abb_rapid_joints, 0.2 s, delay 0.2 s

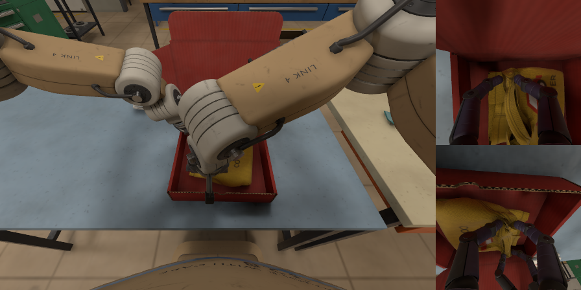R joints 113 -15 -105 105 -69 -7 120, 340 35 59, 34 12 -93, -3 99 12, 19, tips 0 -18 146, 0 18 146. L joints 106 12 -112 97 -50 -13 -95, 488 48 58, 42 -28 -86, -5 -96 29, 19, tips 0 18 146, 0 -17 147. Torso joints 423. Base. Head 0 52. Camera 104 1 485, 61 0 -79, 0 -100 0
T_ROB_R: MoveAbsJ [112.7,-15.2,-105.5,104.7,-68.8,-7.2,119.6], vmax, fine, tool0;
T_ROB_R: g_MoveTo 19.4;
T_ROB_R: Set_thumb [0.0,-18.3,146.1];
T_ROB_R: Set_index [0.0,17.6,146.4];
T_ROB_L: MoveAbsJ [106.0,12.1,-112.4,97.4,-49.9,-13.1,-95.0], vmax, fine, tool0;
T_ROB_L: g_MoveTo 18.6;
T_ROB_L: Set_thumb [0.0,18.0,145.9];
T_ROB_L: Set_index [0.0,-17.2,146.7];
Set_torso [423.2];
Set_base [0.0,0.0,0.0];
Set_head [-0.1,52.0];

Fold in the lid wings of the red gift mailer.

T_ROB_R: MoveAbsJ [112.0,-14.4,-105.5,105.1,-67.5,-8.7,119.1], vmax, fine, tool0;
T_ROB_R: g_MoveTo 19.7;
T_ROB_R: Set_thumb [0.0,-18.4,146.1];
T_ROB_R: Set_index [0.0,17.9,146.4];
T_ROB_L: MoveAbsJ [106.9,9.8,-112.8,96.3,-52.9,-12.3,-93.5], vmax, fine, tool0;
T_ROB_L: g_MoveTo 19.0;
T_ROB_L: Set_thumb [0.0,18.2,145.9];
T_ROB_L: Set_index [0.0,-17.3,146.9];
